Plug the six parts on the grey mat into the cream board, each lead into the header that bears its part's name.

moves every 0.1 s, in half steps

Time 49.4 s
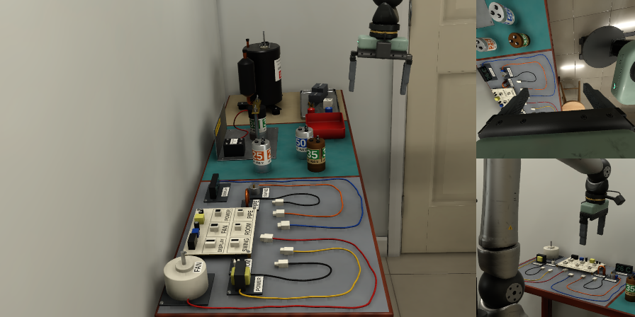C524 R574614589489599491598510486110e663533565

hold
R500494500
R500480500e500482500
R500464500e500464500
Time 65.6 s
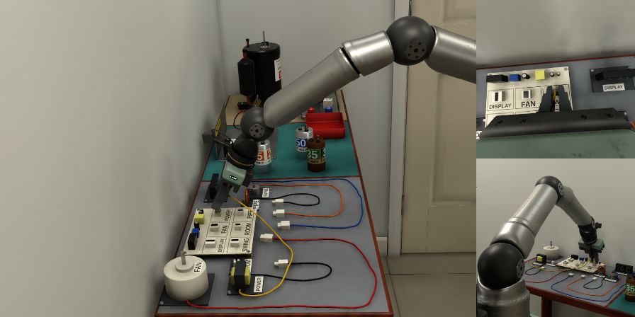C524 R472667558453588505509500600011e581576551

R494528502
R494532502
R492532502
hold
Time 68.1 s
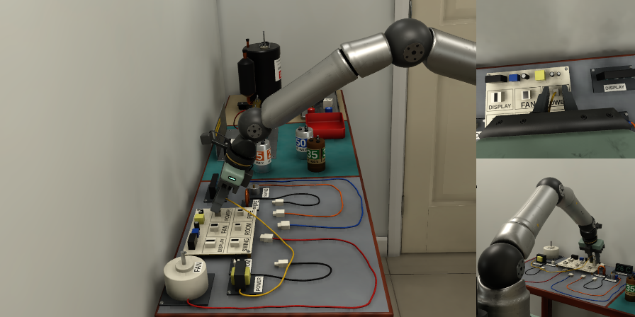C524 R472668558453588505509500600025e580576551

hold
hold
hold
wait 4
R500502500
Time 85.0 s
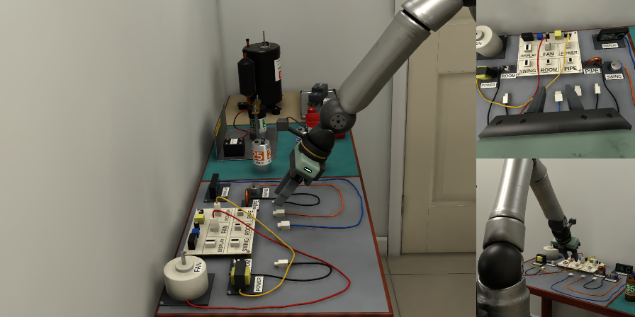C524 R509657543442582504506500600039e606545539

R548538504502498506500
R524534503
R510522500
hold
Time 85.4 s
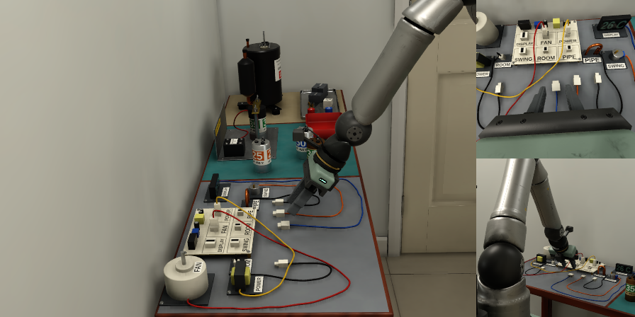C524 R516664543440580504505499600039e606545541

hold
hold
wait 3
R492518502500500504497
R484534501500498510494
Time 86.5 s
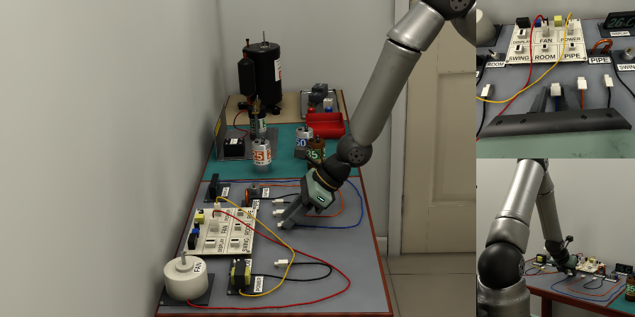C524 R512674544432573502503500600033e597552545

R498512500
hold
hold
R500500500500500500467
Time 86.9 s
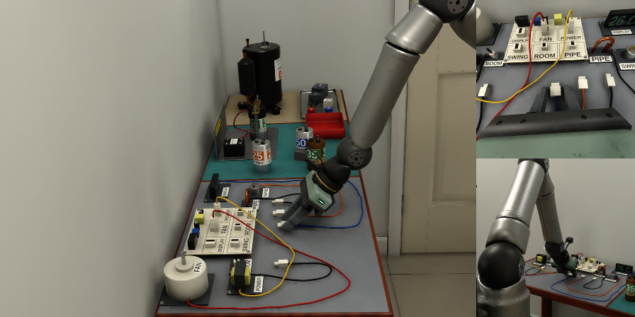C524 R512675544432573502503500600033e596553545

hold
hold
hold
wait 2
R496472498
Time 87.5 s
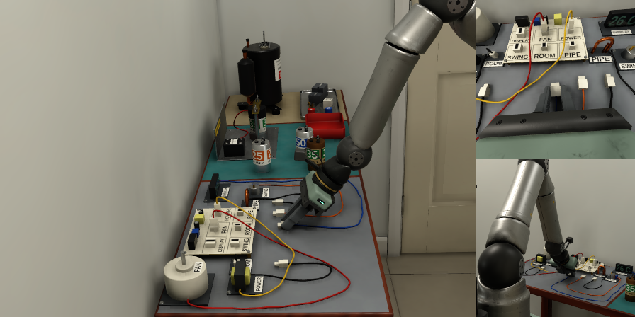C524 R512674544432573502503500600020e596553545

R492442496498502498500
R480424489484514489500
R467422483471524479500
R461432476457534470500
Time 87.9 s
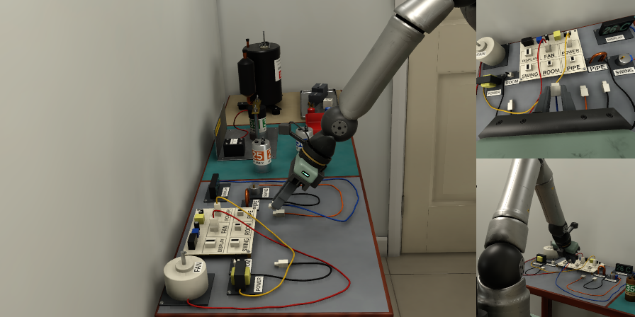C524 R506658541440580498517515597020e603546545

R461450474450540464500
R459464476448542462500
R457472476448542462500
R455480474448540464500
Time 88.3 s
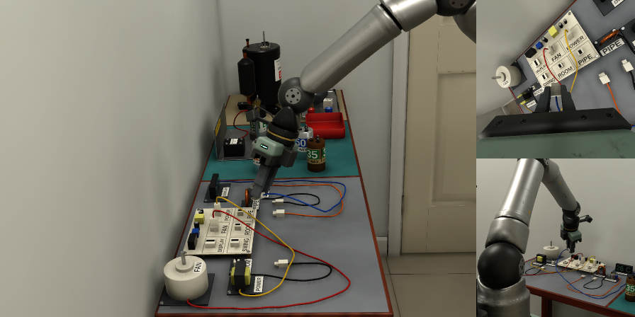C524 R497650535462590480554539575020e599550546

R453486478446540464500
R451492478446542464500
R451498478446542464500
R451506478448542464500
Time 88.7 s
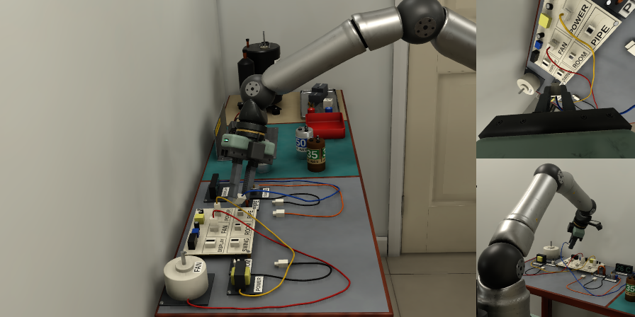C524 R486649530477586454584542535020e586565553

R451512482448542464500
R451522482448542464500
R451532482451538468500
R455544484467526479500
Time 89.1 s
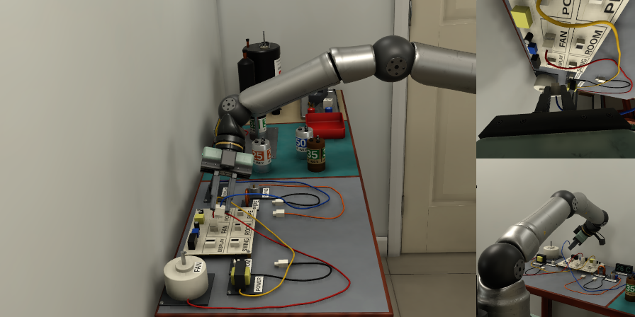C524 R476654527480570431597523496020e575587562

R463552486482514489500
R476546491492506498500
R488536497
R494522500
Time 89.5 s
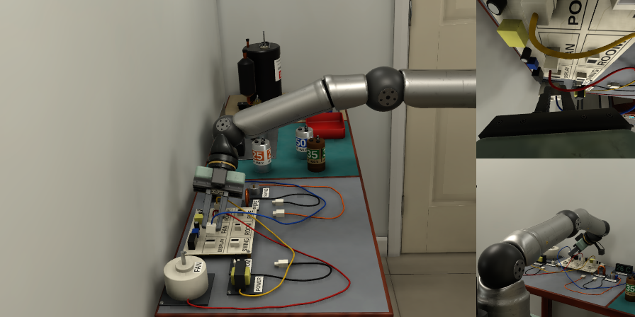C524 R471663525479567428598520491020e572604564

R498514500
R500506500
hold
hold
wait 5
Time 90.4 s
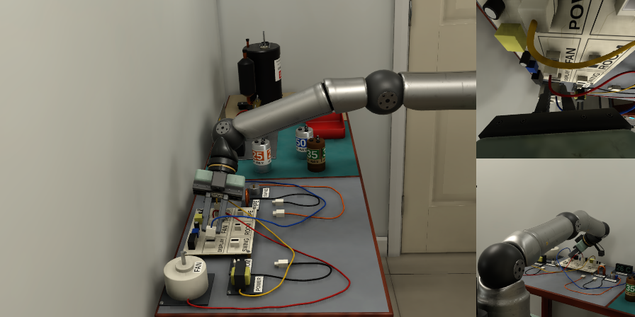C524 R471665525479567429597520491020e572606564

R502504502500500498500
R502508502
R502512502
R500514500
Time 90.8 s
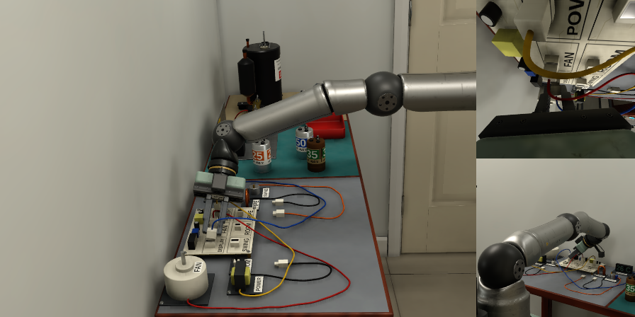C524 R471666525480567428598520491020e571607564

R500516498
R500522496
R500526494
R500530492
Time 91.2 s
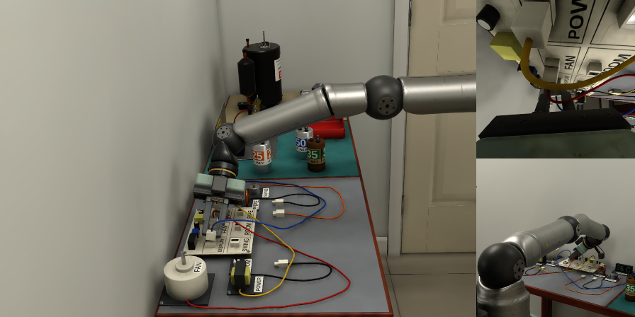C524 R471667525479566428597521491020e571609564

R500528492
hold
R500520494
R502514496
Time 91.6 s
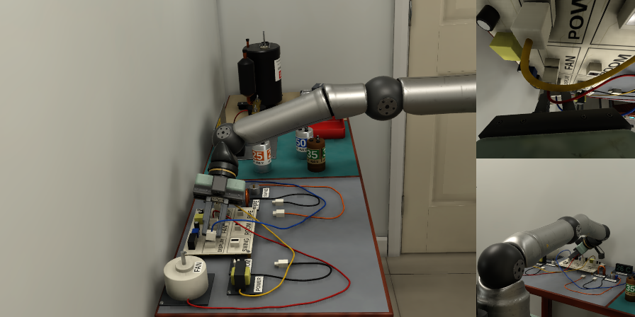C524 R471667525479566428597520491020e571610565

R502512496502500498500
hold
hold
R502506498
R500502500502500498516
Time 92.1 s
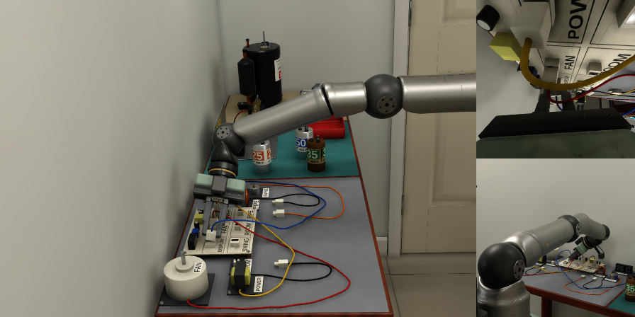C524 R471667525479566428598520490022e571608564

hold
R500500500
hold
hold
hold
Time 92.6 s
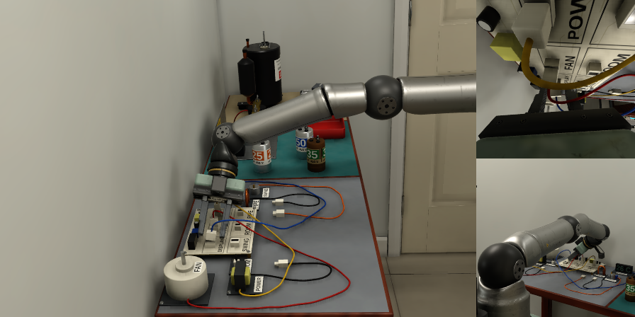C524 R471667525480567429598519491036e571609564

R500498500514488509500
R500498500527476519500
R500498498539466528500
R498498502549460532500
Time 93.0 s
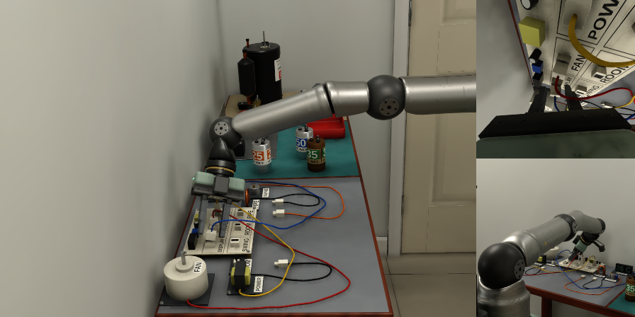C524 R471667525481579441593534516036e571608561

R498498500553458532500
R498498500553458532500
R498498500551456534500
R498498500551456534500e523440433
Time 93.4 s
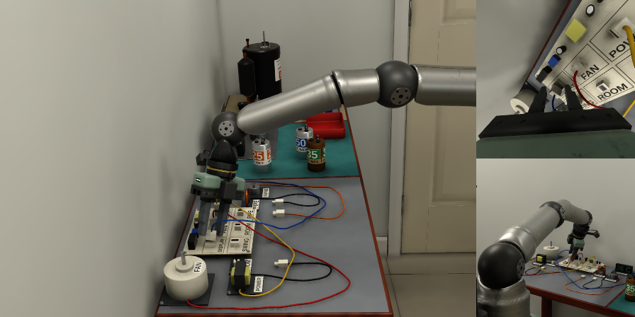C524 R470667525474591468570541559036e574597550

R498498500553458534500
R498498500553458534500
R498500502553458534500
R498502498551458532496
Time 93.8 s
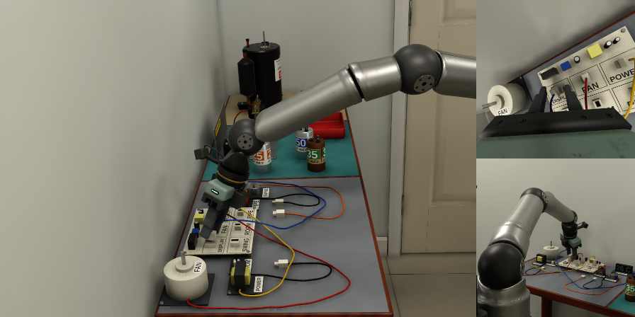C524 R470667526456590493536525590036e580586535

R498502496547462530500
R498502498541468528491
R500502498531476519500
R500500498521484513500
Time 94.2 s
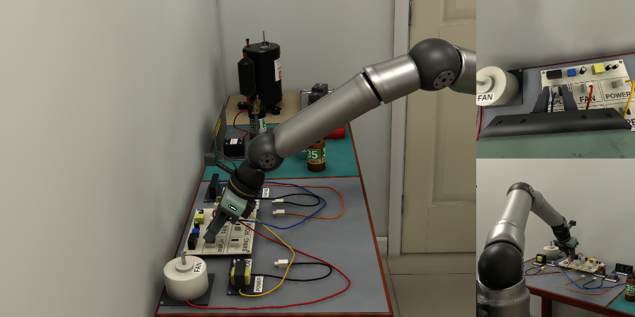C524 R470667525441581505512503599025e586581526

R498502500512492507500
R500502500
R500500500500500500500
hold
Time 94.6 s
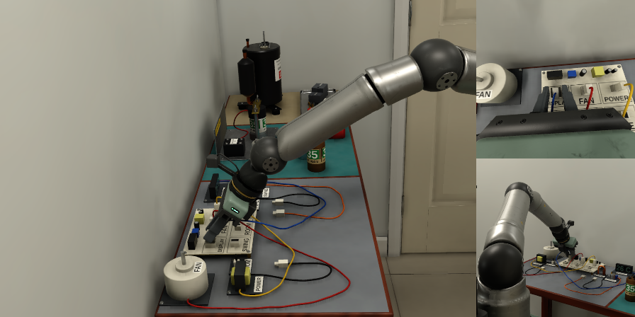C524 R469667525439579506509500600025e587581524

hold
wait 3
R500502500500500500475
hold
hold
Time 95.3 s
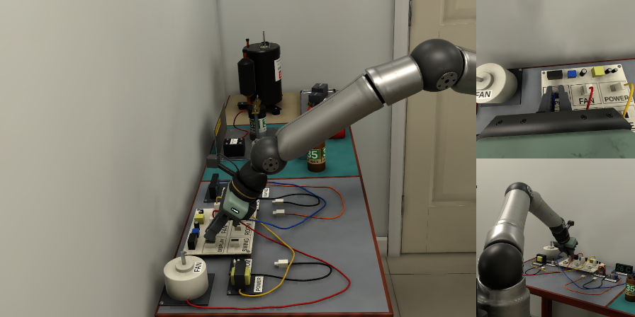C524 R469667525439579506509500600011e587581524

R500500502
R500502502498500496500
R500504502499500486500
R498508502499500480500
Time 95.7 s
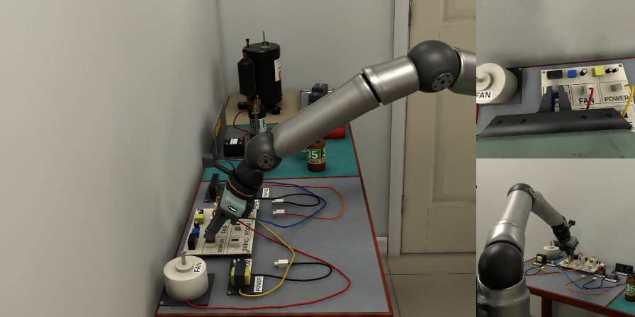C524 R469667525445583505509500600011e585582526

R496512502499500478500
R494518502499500482500
R494524502
R494530502
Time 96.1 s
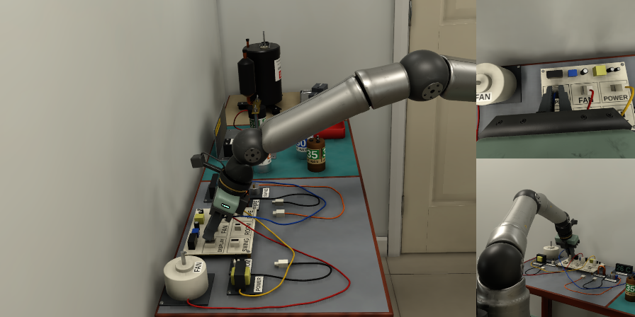C524 R469667525453588504509500600011e582587530

R494534502
R494532502
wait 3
R494534502
R492538502500500498500
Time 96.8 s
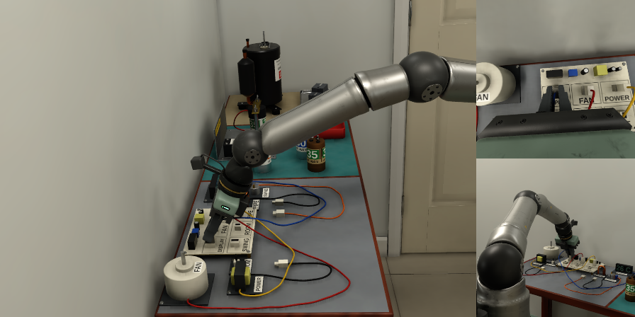C524 R469668525453588504509500600011e581588530

R492540502
R492538502
R496528502
R498516502
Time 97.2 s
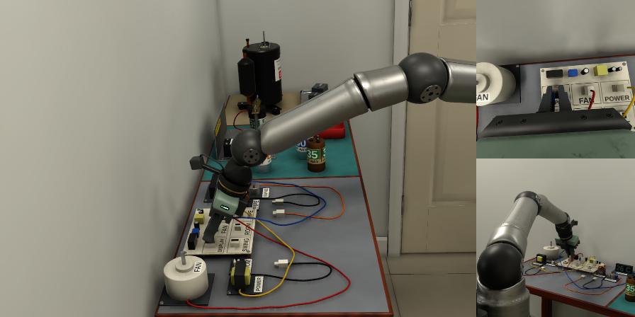C524 R469668525454589504509500600011e581589530

R500508502
R500500502
hold
R500498502
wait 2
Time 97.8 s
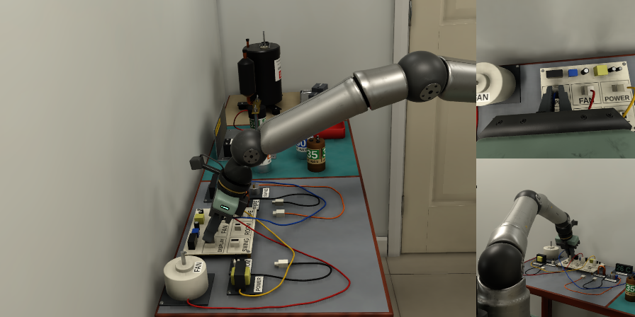C524 R469668525454589504509500600011e581588530

R500500502502500502514
hold
R500502500
hold
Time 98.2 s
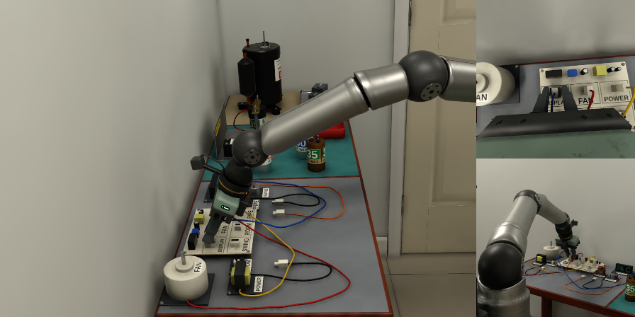C524 R469668525453588504509500600025e582588530

hold
hold
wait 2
R512476505
R528452509
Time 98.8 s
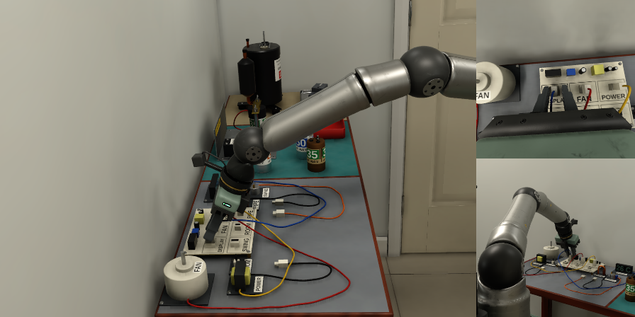C524 R470665526453588504509500600025e583585529

R549440524
R566450539500502502503
R578462551500502506500
R582476556500502506503
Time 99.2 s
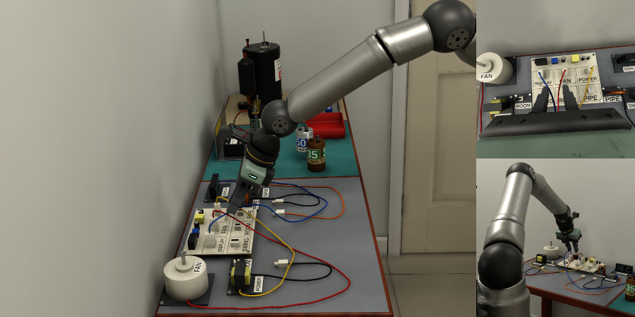C524 R485655535450587504510500600031e593564531

R581492562502502506500
R579502563502502508504
R579512563502502508500
R577520563502504508500
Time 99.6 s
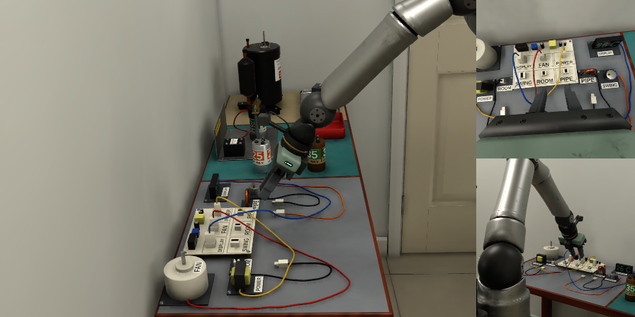C524 R503656549445583506511500599035e603549538

R568530555502502508500
R554534546502502508500
R537534532
R519530515
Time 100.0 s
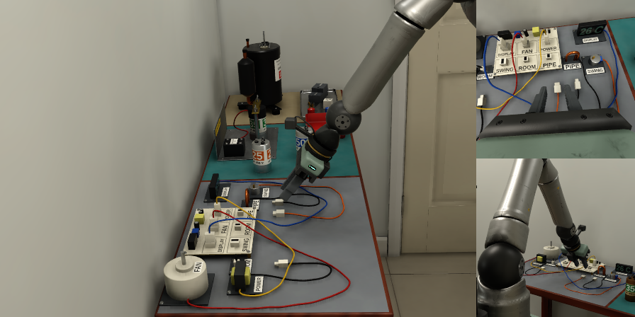C524 R513662557441580507512500599035e604544548

R508518506500500500500
hold
hold
hold
hold
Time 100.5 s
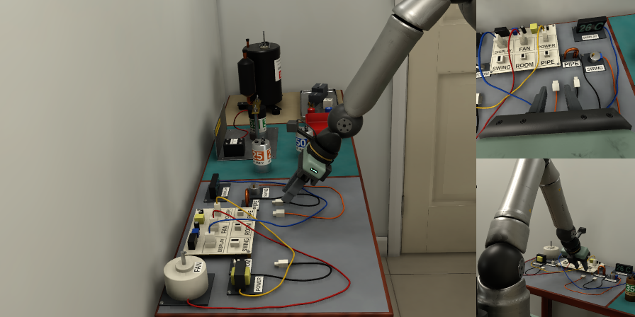C524 R514664558441580507512500599035e603545549

hold
hold
R492518500500500506497
R486534499502500510500
R486540501501498514500
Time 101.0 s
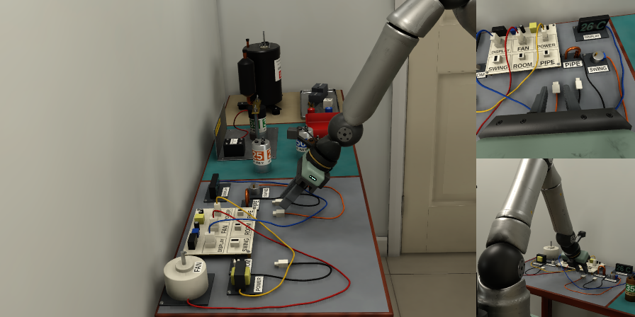C524 R512669557437577508512500599032e600548550

R488536501501498516500e467528527
R492530504501498512500
R494522500
hold
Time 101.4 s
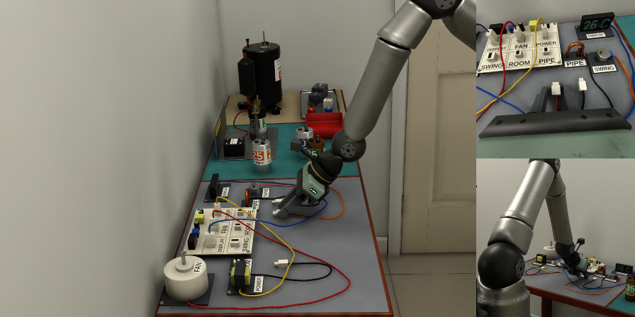C524 R510675558431572508511500599032e595553554

R498502500
R500500500500500500468
hold
hold
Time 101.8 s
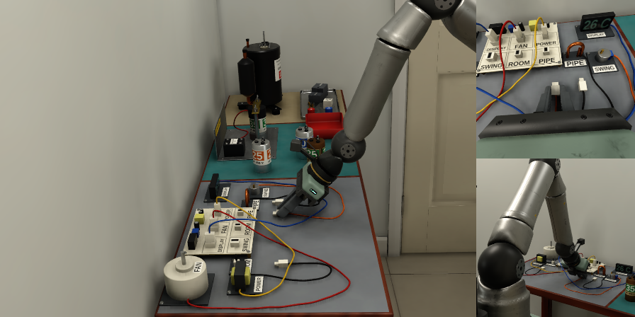C524 R510675558431572508511500599016e594553554

hold
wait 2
R498472496
R494442492498504498500
R487426477485514487500
